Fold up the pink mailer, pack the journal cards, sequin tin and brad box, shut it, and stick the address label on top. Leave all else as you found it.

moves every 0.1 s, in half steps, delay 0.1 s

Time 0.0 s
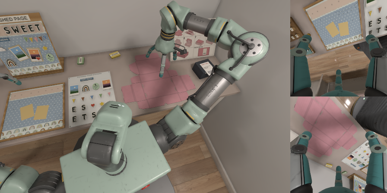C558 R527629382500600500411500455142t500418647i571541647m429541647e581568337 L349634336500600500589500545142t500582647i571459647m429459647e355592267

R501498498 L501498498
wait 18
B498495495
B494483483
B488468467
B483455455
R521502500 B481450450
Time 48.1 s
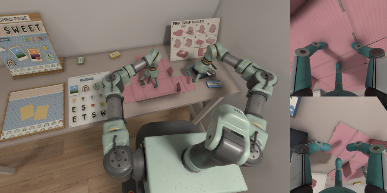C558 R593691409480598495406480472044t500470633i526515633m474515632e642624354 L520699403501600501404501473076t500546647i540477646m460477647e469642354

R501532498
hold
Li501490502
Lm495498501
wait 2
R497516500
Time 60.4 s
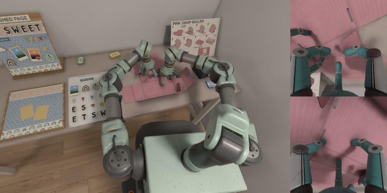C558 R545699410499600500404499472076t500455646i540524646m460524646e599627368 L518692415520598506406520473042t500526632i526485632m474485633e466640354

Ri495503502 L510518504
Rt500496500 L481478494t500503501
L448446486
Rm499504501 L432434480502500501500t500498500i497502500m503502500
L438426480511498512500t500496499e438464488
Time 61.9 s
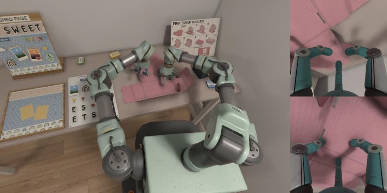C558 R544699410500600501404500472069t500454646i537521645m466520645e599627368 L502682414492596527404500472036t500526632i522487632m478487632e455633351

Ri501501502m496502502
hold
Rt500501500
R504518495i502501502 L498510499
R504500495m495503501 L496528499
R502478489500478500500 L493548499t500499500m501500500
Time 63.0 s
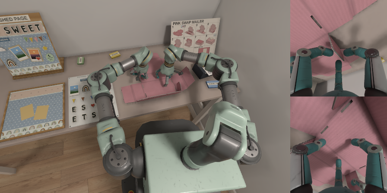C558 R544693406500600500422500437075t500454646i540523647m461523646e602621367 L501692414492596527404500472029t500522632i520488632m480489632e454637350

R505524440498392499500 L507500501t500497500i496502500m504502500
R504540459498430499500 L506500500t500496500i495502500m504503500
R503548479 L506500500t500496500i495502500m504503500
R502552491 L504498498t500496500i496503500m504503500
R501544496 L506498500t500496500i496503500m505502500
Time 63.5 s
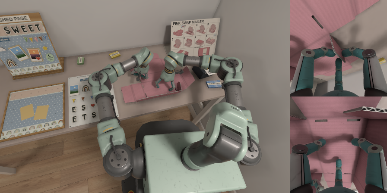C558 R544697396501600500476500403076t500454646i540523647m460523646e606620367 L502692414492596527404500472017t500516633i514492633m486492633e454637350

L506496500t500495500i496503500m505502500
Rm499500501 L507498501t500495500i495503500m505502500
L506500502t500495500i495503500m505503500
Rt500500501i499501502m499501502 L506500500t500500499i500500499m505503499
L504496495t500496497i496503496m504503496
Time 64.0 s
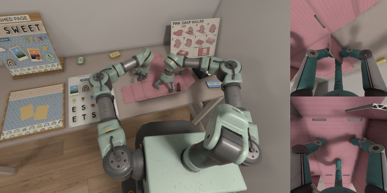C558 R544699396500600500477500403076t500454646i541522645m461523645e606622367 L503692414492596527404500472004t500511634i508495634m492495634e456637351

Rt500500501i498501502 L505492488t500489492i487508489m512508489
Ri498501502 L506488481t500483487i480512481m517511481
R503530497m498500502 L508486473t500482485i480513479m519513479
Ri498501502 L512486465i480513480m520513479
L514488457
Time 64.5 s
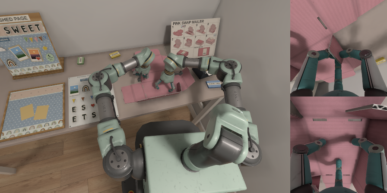C558 R544699396500600500477500403076t500455647i541523646m461523646e606622367 L503691412492596527404500472000t500510633i505495631m494495632e455636351

Ri498501503m498500503 L516492448
Ri497501503 L519500442i481513479
Rt500498500 L522508439
Ri496501502m496498502 L520518441
Ri495501501m495498502 L520528443t500482486
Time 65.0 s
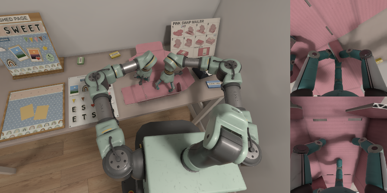C558 R544698396500600499477499403077t500454647i542523647m462525647e606622367 L506689404492596528404500471000t500510633i504495632m494495632e452635350

Rt500501500m494497502 L519536448
Rt500501500i495501501 L517544454
Ri495501501 L513544464
Ri495502501m494497501
Ri495502501
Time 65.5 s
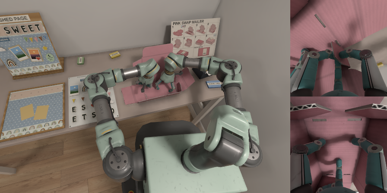C558 R544698395500600499477499403076t500453647i541522647m462524647e606622367 L509693394492596528404500471001t500510632i504494632m494495632e450638349

Ri494502501m494497501
Rm494497501 Lt500483488
Rm493497502
R503528500t500501500i494502501
R502512501
R501486498t500498500i497504501m490498501
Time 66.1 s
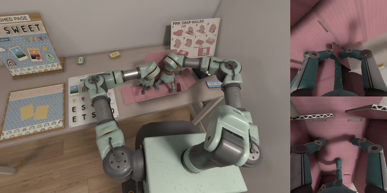C558 R544699395500600499478499403076t500454647i540523647m461524647e606622367 L509694393492596528404500471001t500510631i504494632m494495632e450639348

R505440491t500497500
R510390482503504500500i500504501m491499501 L499514502
R528352477504506501500i503500500m501502500 Lt500483487
R551350475505514504500i504498499m505503499
R591386481512536511500m506502499
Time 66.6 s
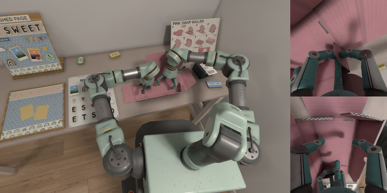C558 R547683394500600501476501403083t500451647i539526648m453523648e609614365 L509695394492596528404501472000t500510632i504495632m494495632e450639349

R627428492517560520500i502499499 L500508494
R656462498519578527500
R669480502519586533500
R673486503517588536500
R670490503514586539500
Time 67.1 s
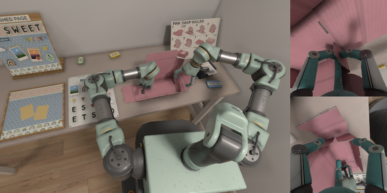C558 R573671393488598514437504422082t500451647i542525647m457525647e638608354 L509695394492596528404500472000t500510632i504495632m494495632e450640348

R657494502511580539500
R638500501508570539500e619554386
R595516501506556532500e581546414
R554528499504542525500e550538443
R520530499502526515500e524528473
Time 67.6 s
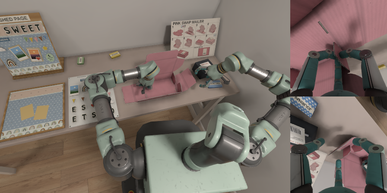C558 R599670394475592530409488459082t500451647i542525647m457525647e667619331 L510695393492596527404500472000t500510632i504495632m494495632e450639348

R504520498501514508500e509518489
R500508500e501506498
hold
hold
hold
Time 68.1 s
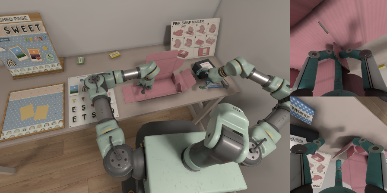C558 R602675394472590534406482470082t500451647i542525647m457525647e670623327 L510695393492596528404500472000t500510632i504495632m494495632e450640348

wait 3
R497496497
hold
hold
R511506494500504500500
R521520492502506501500
R522560490504508501500
R511592491509506502500
R497588492510502504500
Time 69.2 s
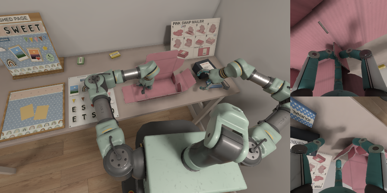C558 R604677393473590535406482472082t500451647i542525647m457525647e671624325 L510695393492596527404500472000t500510632i504495632m494495632e450640348

R482558490509500502500
R461514484510500504500
R433484476510500504500
R406464468513500506500e476494537
R388454463513500506500e465488552
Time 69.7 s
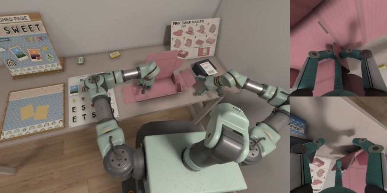C558 R600688392471587541406482472082t500451647i542525647m457524647e672630325 L510695393492596527404500472000t500510632i504495632m494495632e450640348

R387460465509500508500e454488561
R397472468505500507500e450492563 L498510496
R415488473e453496557 L498518496
R429498481 L498526496
R446504504 L498528496
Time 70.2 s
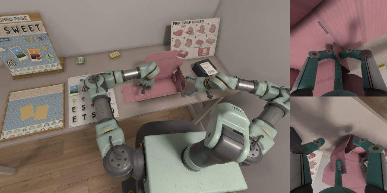C558 R580682386468583546406479471082t500451647i542525647m457523647e664628335 L510695393492596528404501472000t500510632i504495632m494495632e450639348

R462504528m501502500
R475502544m501503500
R479500545500496500500t500504500m505501500
R471500530497486500500i494497500m506499500
R460500513494474500500t500512498i484491497m515493497
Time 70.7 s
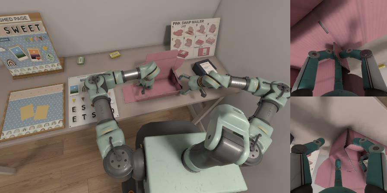C558 R572682389467583546407479471080t500452647i543525646m459522646e658628342 L510695393492596529404501472000t500510631i504495631m494495632e450640348

R453506499490462502500t500515497i479488496m518491496
R454512492490452502500t500507498i489495498m510497498e483502517 Le501518498
R460520491492448503500i493501500m505503499e488504511
R467528489497450500500t500497501i496504501m501506500e487510512
R474534490503468481500t500499500i497503500m500506500e464496529
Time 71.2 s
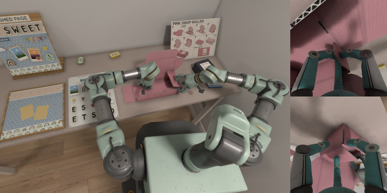C558 R565683390457584532416476451052t500465644i533514645m471511643e655629345 L510695394492596529404501472000t500510631i504495631m494495632e450640348

R481540491512488460500i497501499e437476548
R485540492519504442500t500500499
R491538495520508438500i500500499
R506530500514496451500m503500500
R520524504505480467500
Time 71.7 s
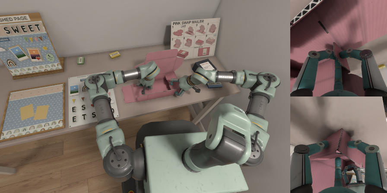C558 R561690388474590534419498441055t500463644i530517644m469516643e644624353 L510695394492596529404501471000t500510631i504495631m494495632e450640348

R534518506497466482500i499499500m502500500
R539516507492458488500
R534514506488448487500
R524508505488448487500
R516506503491462489500
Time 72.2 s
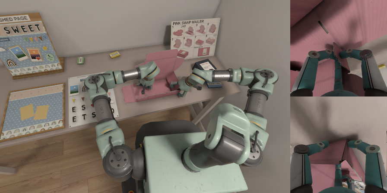C558 R566694389482594530434511426058t500463644i531518644m466518644e642622354 L510695394492596529404501472000t500510631i504495631m494495632e450640348

hold
hold
hold
hold
R500498500500500500500 L500498500500500500500
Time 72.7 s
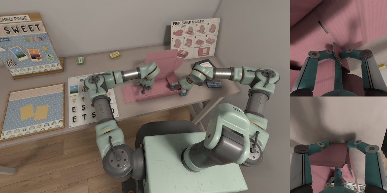C558 R567694389481595523448510415059t500463644i530517644m463517644e643620353 L510695394492596529404501472000t500510631i504495631m494495632e450640348

hold
hold
Ri499500499m507499498
hold
hold
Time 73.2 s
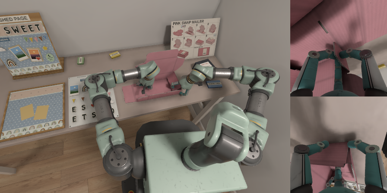C558 R567694390481595523448510415057t500463644i530517644m466517643e643620353 L510695394493596528404501472000t500510632i504495632m494495632e450639348

Rt500501499
hold
hold
Rm506499498
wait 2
R505504497500496497500i499499499 L495516493497500500500
R510508495498490496500 L492528491496500502500
R510508498497478492500 L491530489
R509508502495470488500
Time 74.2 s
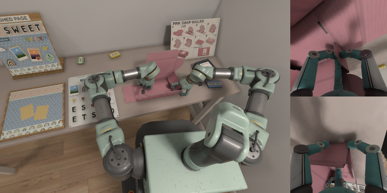C558 R567695389481595523449511415055t500464643i529516643m466518642e643620353 L510695394493596529404501472000t500509631i504495632m494495632e450640348

R505508507495462485500
R503508508495462485500
R502508507495472488500
R500508503498484490500
R500508500499492492500 Lt500483488
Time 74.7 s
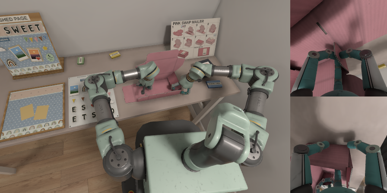C558 R568695390484597517470511405056t500464643i529516642m464516641e640618355 L510695394493596529404501473000t500509631i504494632m494494632e450640348

hold
R500508497501498493500
R498508499
R498508499501498493500
R498508499
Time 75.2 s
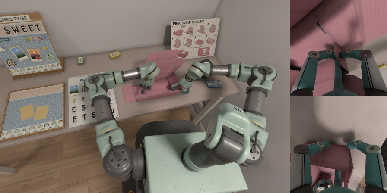C558 R568696390486598516473512404056t500464643i529516642m465516641e638618356 L510695394493596529404501473000t500509631i504494632m494494632e450640348

R498508499501498493500
hold
R500508500
R501510498
R501512498
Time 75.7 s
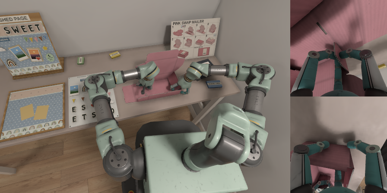C558 R567696390489598517474514404055t500464643i529516642m466517641e636617357 L510695394493596529404501473000t500509631i504494632m494494632e450640348

R501512498
hold
hold
R503510500
hold
hold
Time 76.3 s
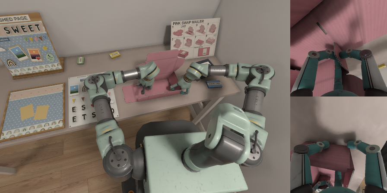C558 R567697390488598517474514404054t500464643i529516642m467516640e636618357 L510695394493596529404501473000t500509631i504494632m494494632e450640348

hold
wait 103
R504506498i500501500m504500501
R506506500t500499498i503502496m499503501
R507504501t500501492i498499490m499503500
R507504501500502497500i501501495
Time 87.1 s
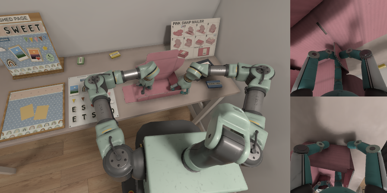C558 R567697390489598517474514404055t500464642i529517641m467517640e636618357 L510695394493596529404501473000t500509631i504494632m494494632e450640348

R506502500498502499500t500502495i499499495
Ri498499497
R504502498499502502500t500501499i498499498
R506502500t500502498
R506502500499502502500t500502498
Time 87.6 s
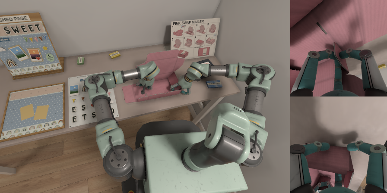C558 R568697391489598516473513404055t500467635i527516633m463520640e637618356 L510695394493596528404501473000t500509631i504494632m494494632e450640348

R506500500499502502500t500502499
R506500500t500502502i494496497m513494497
R506500500499500502500t500508499i486492492m524488492
R506500500499500502500t500514495i480489487m533483485
Rt500513495i485491491
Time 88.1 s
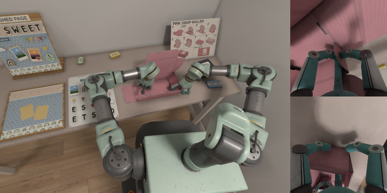C558 R569697390487598516472512405046t500471634i521512630m464518640e638619356 L510695393493596528404501473000t500509631i504494632m494494632e450640348

Rt500506497i490496496m522490487 L494520495497498500500
Rt500491503i510509508m504501495
Rt500485505i517514509m502503494
Rt500488503i519516508m502503494
Rt500495500i508507502m504502495
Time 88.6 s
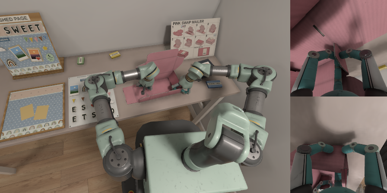C558 R569697391486598515472511405033t500477631i517507629m471513636e639619355 L510696393493596528404501473001t500509631i504494632m494494632e450640348

Rt500500499i500501499m505501496
Ri497498499
R500498503501492498500i497498499m505499498
R498500509503480497500m505498499
R497500513504468495500m506498499
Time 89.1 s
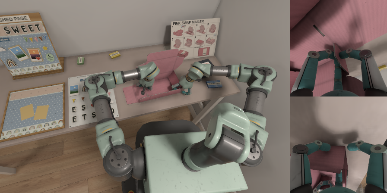C558 R570697391487598515472511405048t500469633i527516633m472518631e639619355 L510696393493596528404501473001t500509631i504494632m494494632e450640348

R495500517504460495500m506497499
R497500516504464495500t500506500i493496500m501498501
R499502510504476495500t500510500i490494500m499498501
R502502504504488495500t500510500i490494500m499499501
Rt500511500i490494500
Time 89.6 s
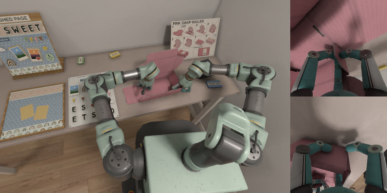C558 R569697393486598514494513401040t500475633i521513633m472517632e638618356 L510696393493596528404501473001t500509631i504494632m494494632e450640348

R503500500501500496500t500509500i496497500
R503502500501502496500t500507500i495497500
R501502498501506496500t500498497i496498497m508495498
R501502498500510497500t500503493i488493490m518490492
R501502498500514497500t500510490i482490483m525486486
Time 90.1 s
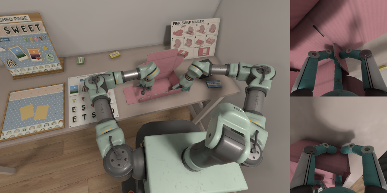C558 R570698393488598515495515401027t500485634i513507633m469518632e637618356 L510696393493596528404501473000t500509631i504494632m494494632e450640348

R501500498500518500500t500512491i483491484m526486484
R498500499500518500500t500509494i486494488e496494502
R497498497500518500500t500507496i487496490m522488485
R497500497500516500500
R497502497
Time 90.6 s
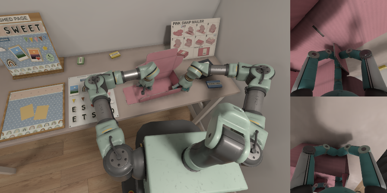C558 R570698393490598516483514402015t500488627i507500626m475515632e636617357 L510696393493596528404501473000t500509631i504494632m494494632e450641348

R498504499t500510495i483494488m524485484
R498504499
R498504499t500511494
R498506499i483495486m523485483
Rm523485482
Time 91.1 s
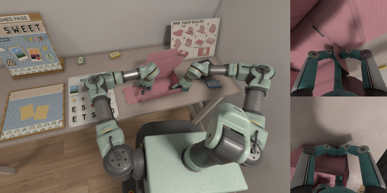C558 R570698393490598517478515403014t500489628i506499628m477514633e636617357 L510696393493596528404501473000t500509631i504494632m494494632e450641348

R498506499498498499500
hold
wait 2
L494518495t500487492i485511485m516511485
L494514495t500496498i494504496m506504496
L494512495t500501500i501500500m499500500
